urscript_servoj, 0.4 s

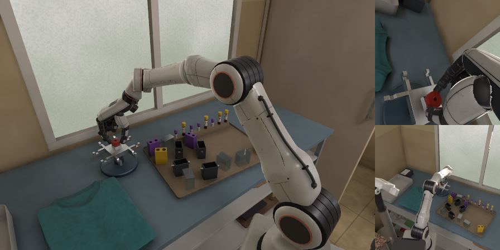R joints 16 35 76 21 53 -79, 782 -98 134, 1 -3 -100, 87 49 0, 16, tips 20 40 177, 22 92 178, 9 63 98, -14 58 88, -31 58 80. Torso joints 512. Base. Camera 121 467 709, 42 -74 -52, -87 -50 1
servoj([0.2751, 0.6163, 1.3217, 0.3583, 0.9209, -1.3801])
rq_move(225)
set_thumb([0.020, 0.040, 0.177])
set_index([0.022, 0.092, 0.178])
set_middle([0.009, 0.063, 0.098])
set_ring([-0.014, 0.058, 0.088])
set_little([-0.031, 0.058, 0.080])
set_torso([0.512])
set_base([0.000, 0.000, 0.0000])

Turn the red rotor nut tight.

servoj([0.2736, 0.6151, 1.3223, 0.3560, 0.9219, -1.3761])
rq_move(219)
set_thumb([0.006, 0.040, 0.177])
set_index([0.036, 0.094, 0.178])
set_base([0.000, 0.000, 0.0002])
